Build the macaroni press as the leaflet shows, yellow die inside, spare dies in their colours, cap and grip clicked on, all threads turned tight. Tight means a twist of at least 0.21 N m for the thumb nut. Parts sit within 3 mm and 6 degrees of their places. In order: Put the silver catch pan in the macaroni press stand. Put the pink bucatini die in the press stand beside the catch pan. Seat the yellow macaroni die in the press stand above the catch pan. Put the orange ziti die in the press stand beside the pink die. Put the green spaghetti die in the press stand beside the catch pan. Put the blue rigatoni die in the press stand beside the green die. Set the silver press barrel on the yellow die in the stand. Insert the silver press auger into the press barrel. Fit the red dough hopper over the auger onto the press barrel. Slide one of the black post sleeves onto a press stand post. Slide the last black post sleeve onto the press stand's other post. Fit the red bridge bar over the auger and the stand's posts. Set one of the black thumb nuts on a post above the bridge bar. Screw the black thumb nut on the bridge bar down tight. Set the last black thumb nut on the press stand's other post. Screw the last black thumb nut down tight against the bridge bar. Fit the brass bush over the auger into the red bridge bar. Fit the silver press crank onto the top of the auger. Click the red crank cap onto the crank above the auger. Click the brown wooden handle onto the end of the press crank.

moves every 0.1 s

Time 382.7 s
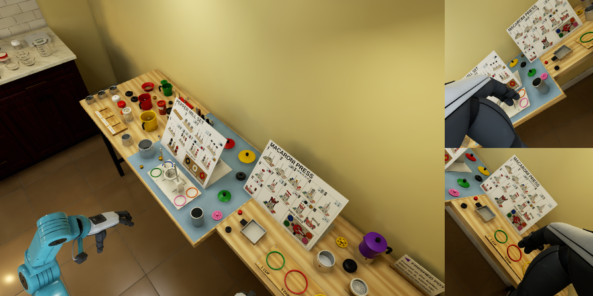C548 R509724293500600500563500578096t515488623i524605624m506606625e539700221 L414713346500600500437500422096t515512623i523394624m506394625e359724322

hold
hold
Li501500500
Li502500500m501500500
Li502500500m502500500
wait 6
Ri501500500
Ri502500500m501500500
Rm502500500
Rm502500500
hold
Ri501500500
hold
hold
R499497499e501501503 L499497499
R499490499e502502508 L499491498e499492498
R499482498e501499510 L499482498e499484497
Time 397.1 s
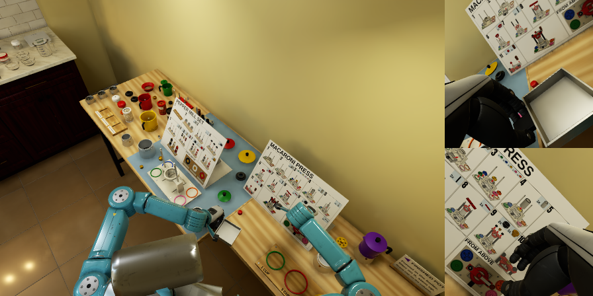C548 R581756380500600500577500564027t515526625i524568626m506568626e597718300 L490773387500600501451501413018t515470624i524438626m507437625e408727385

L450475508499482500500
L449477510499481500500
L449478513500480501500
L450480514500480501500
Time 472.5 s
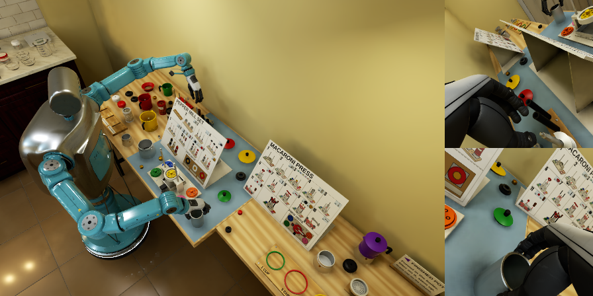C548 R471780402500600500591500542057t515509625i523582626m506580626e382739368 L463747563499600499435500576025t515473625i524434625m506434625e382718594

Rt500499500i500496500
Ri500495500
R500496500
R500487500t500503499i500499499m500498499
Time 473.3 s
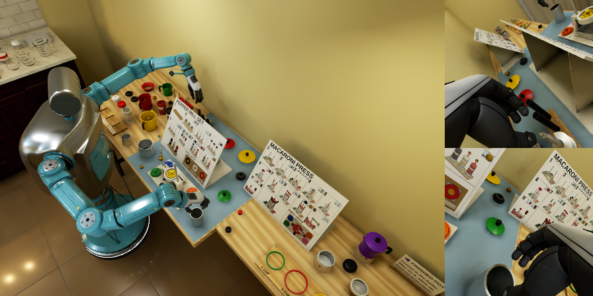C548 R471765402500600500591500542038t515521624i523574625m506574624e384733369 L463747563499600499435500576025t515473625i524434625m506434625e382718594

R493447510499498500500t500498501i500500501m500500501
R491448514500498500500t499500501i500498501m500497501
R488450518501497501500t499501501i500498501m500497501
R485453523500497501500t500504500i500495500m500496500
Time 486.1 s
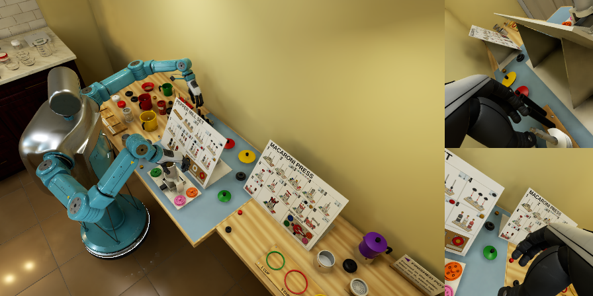C548 R454722417500600501597500526044t515517624i524576625m506576625e384712371 L463755563499600499435500576025t515473625i524434625m506434625e381721596

R515489467499511500500
R511493477500508500500
R506497488
hold
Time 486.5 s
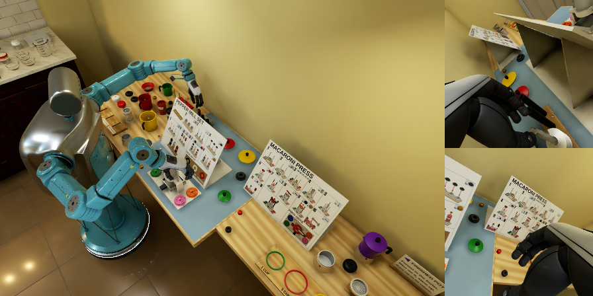C548 R458719408499600500599500517044t515517624i524576625m506576625e383710371 L463755563499600499435500576025t515473625i524434625m506434625e382722596

hold
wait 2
L500506500
L500513500501500499500
L500518500
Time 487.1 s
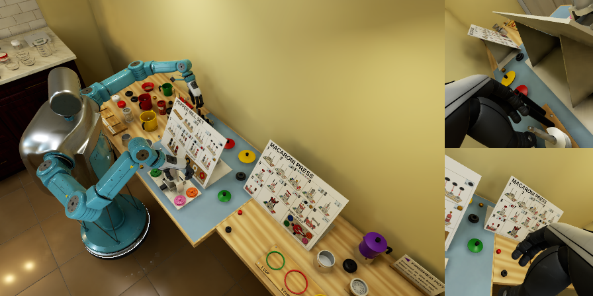C548 R458719408500600500599500517044t515517624i524576625m506576625e383710371 L463758563500600500435500576025t515473625i524434625m506434625e381723596

L500520500
L501520500
L500519500t500496500i500503500m500503500e499505501
L500517500t500494500i500505500m500505500e498503501
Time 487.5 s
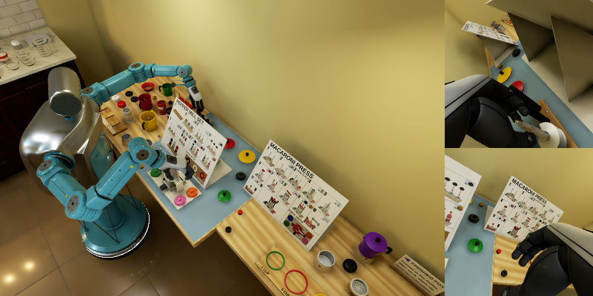C548 R458719408500600500599500517044t515517624i524576625m506576625e383709371 L463766563500600500435500576024t515473625i524434625m506434625e381726597

L499515500t500494500i500505500
L500509500t500494500i500505500m500505500
Lt500494500i500505500m500505500
L500500500t500494500i500505500m500505500
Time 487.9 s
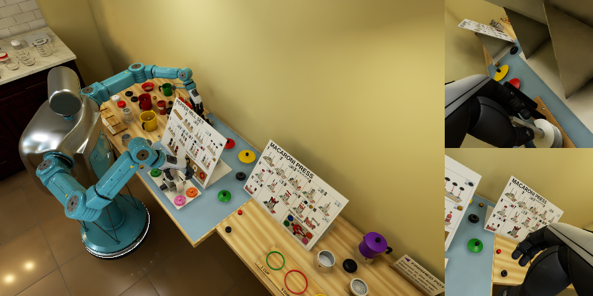C548 R458719408500600500599500517044t515517624i524576625m506576625e383709371 L463770563500600500435500576010t515465625i524441626m506440625e380727597

Lt500494500i500506500m500505500
Lt500499500i499506500m500503500
Lt500496499i499502500
Lt501490496i499503498m500504498
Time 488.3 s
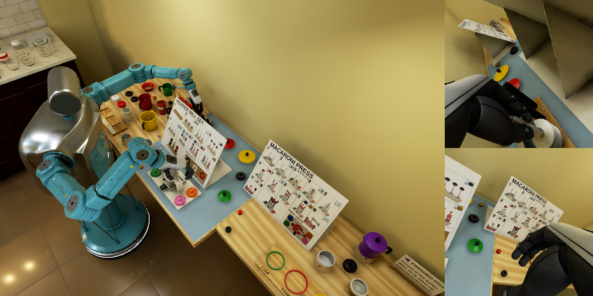C548 R458719408500600500599500517044t515517624i524576625m506576625e383709371 L463770563500600500435500576005t515464625i524445626m506443626e380727597

Lt501484494i499505497m499506497
Lt501486495
L500497500t501488496
L500491500
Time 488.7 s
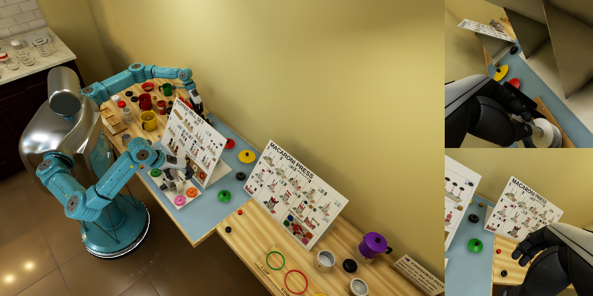C548 R458719408500600500599500517044t515517624i524576625m506576625e383709371 L463770563500600500435500576001t515460624i525445625m506444625e380727597

L500484500
L500479500
L500471500i498506498
L500461500t501487496i498507498m500507497
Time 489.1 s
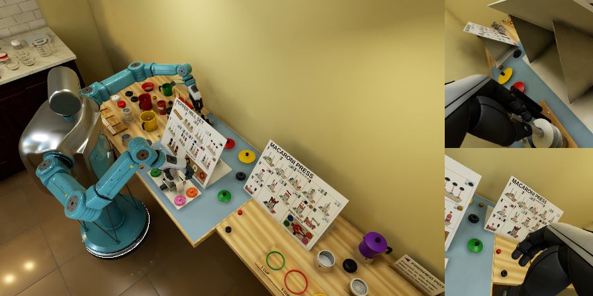C548 R458719408500600500599500517044t515517624i524576625m506576625e383709371 L463761563500600500435500576001t515460624i525445625m506444625e381724597

L500451500t501486495i498507497m500507496
L500446500t501485494i498508497m500508496e507474490
L500443499500499500500e508473487
L500443497e509472484
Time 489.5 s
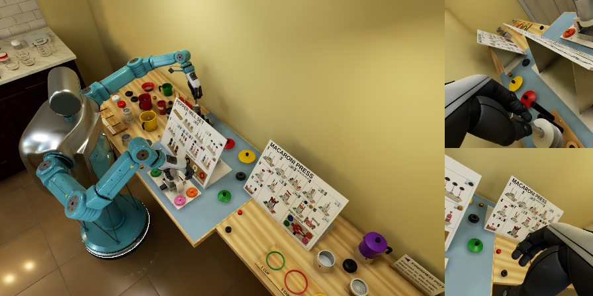C548 R458719408500600500599500517044t515517624i524576625m506576625e383709371 L463740563500600500435500576000t516459624i525445625m506444625e383714593

L498443493500498500500e507470482
L497445489500497500500e505468481
L496447481500495500500e505470480
L494450474500493500500
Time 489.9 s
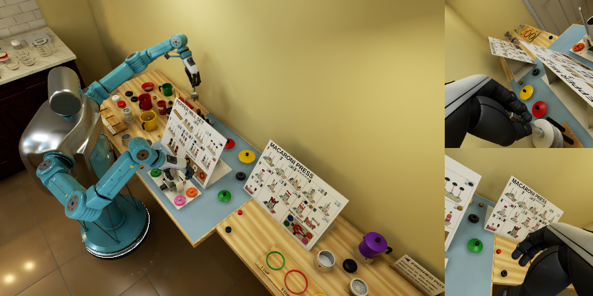C548 R458719408500600500599500517044t515517624i524576625m506576625e383709371 L462717558500600500432501573000t516459624i525445625m506444625e386702585

L492456467500491500500
R500500500 L491462460500489500500
L489469454500487500500
L488476450500486500500
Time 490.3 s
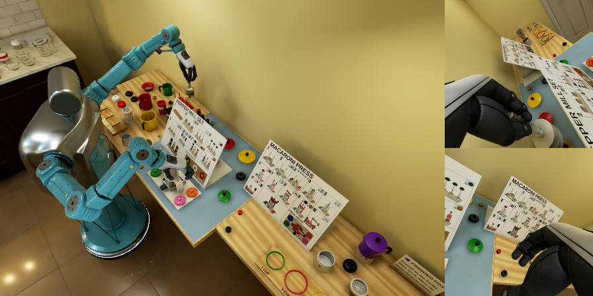C548 R458719408500600500599500517044t515517624i524576625m506576625e383709371 L458700542500600500421500561000t516459624i525445625m506444625e386693578

L487484448500485500500e497482486
L487491446500485500500e498482483
L487496444500485500500e499484480
L488500444499484500500e502486476
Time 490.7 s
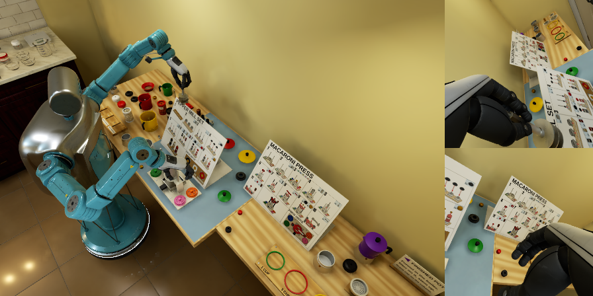C548 R458719408500600500599500517044t515517624i524576625m506576625e383709371 L452696520500600501410500543000t516459624i525445625m506444625e385686571

L487504445499484500500e502486473
L487508445499485500500e503487469
L487511446499485500500e503487465
L488514446500485500500
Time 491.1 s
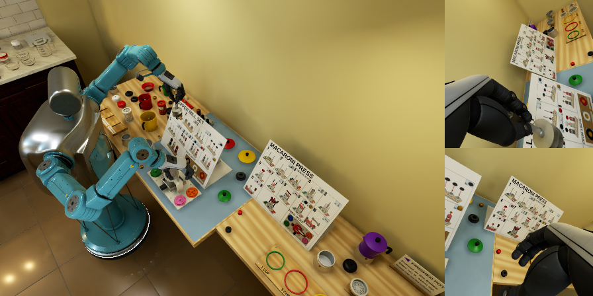C548 R458719408500600500599500517044t515517624i524576625m506576625e383709371 L447699497500600500402500522000t516459624i525445625m506444625e386680558

L487517447500485500500
L488519448499485499500
L488523450499486499500
L489526451500486500500
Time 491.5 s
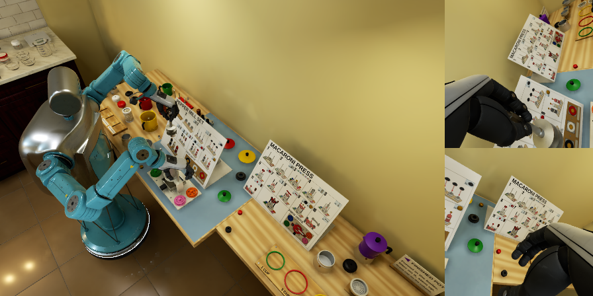C548 R458719408500600500599500517044t515517624i524576625m506576625e383709371 L442707475501600500400501501000t516459624i525445625m506444625e387678540

L489529454500487500500
L490533459500488500500
L493532469499491500500
L496527481499495500500
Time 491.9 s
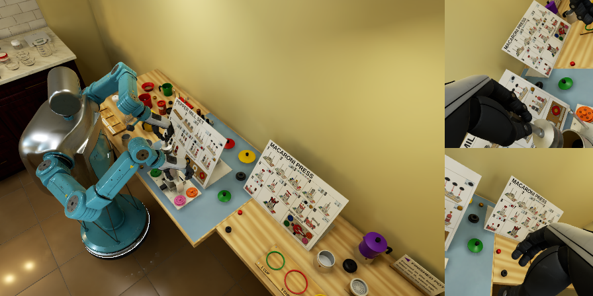C548 R458719408500600500599500517044t515517624i524576625m506576625e383709371 L437720458500600500401500484000t516459624i525445625m506444625e388683523

L498518492
hold
L500501500500500500500
L500499500
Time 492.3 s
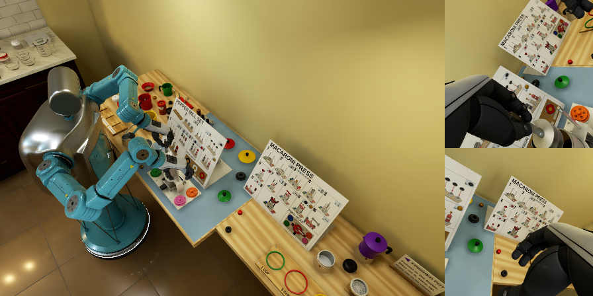C548 R458719408500600500599500517044t515517624i524576625m506576625e383709371 L437725456500600500402500482000t516459624i525445625m506444625e389685521

hold
L499501500
L497510500502500496500e505506501
L496519499503500492500e508511503
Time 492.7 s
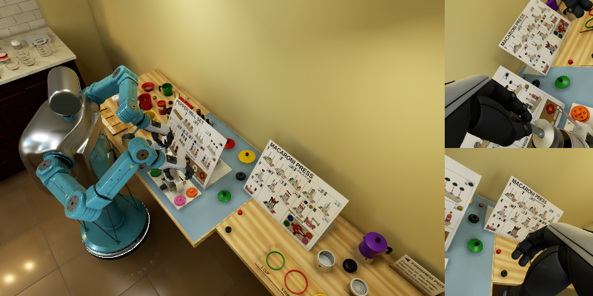C548 R458719408500600500599500517044t515517624i524576625m506576625e383709371 L437726456502600501402503482000t516459624i525445625m506444625e389685521

L497519499502500494500e508511502
L499513500501500497500
L499508500
L499507500e504506500
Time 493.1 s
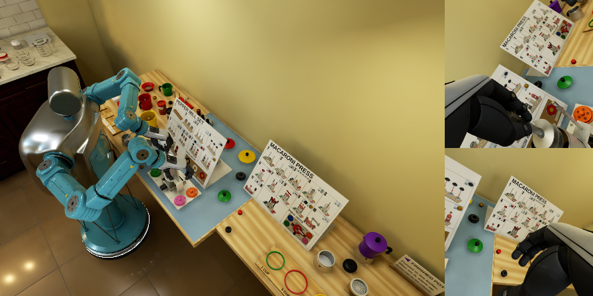C548 R458719408500600500599500517044t515517624i524576625m506576625e383709371 L436732456509600503402509482000t516459624i525445625m506444625e392689522

L500507499e506510500
L500508500e506510500
L500505500
hold
